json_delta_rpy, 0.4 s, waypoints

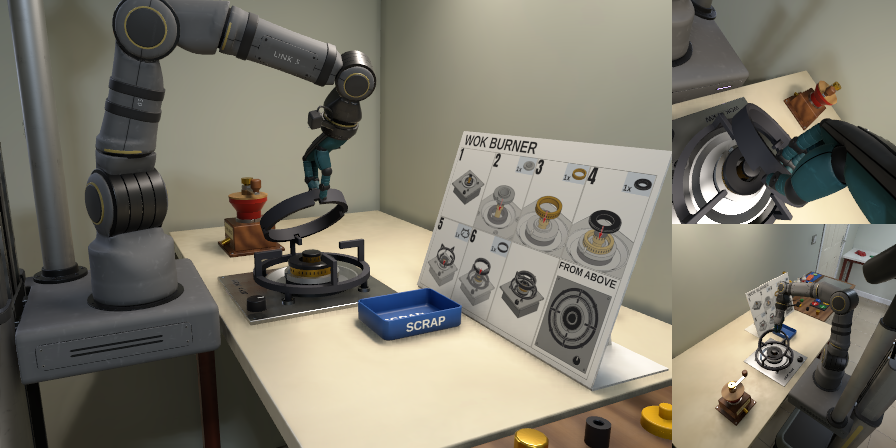R 381 -15 1048, 3 -12 -99, -22 97 -12, 2, tips 14 33 103, 18 47 106, 4 47 106. Base. Camera 31 -932 1222, 37 90 -23, 92 -38 -1

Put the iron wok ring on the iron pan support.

{"arm": {"position": {"x": 5.0, "y": -26.8, "z": -43.2}, "rotation": {"roll": 17.8, "pitch": 4.0, "yaw": 0.6}, "grip": 0.00, "thumb": {"thumb_x": 4.9, "thumb_y": 27.6, "thumb_z": -15.0}, "index": {"index_x": -3.0, "index_y": -28.4, "index_z": -17.3}, "middle": {"middle_x": 0.1, "middle_y": -19.4, "middle_z": -13.6}}, "base": {"forward": 0.2, "left": -0.1, "turn_left": 0.0}}
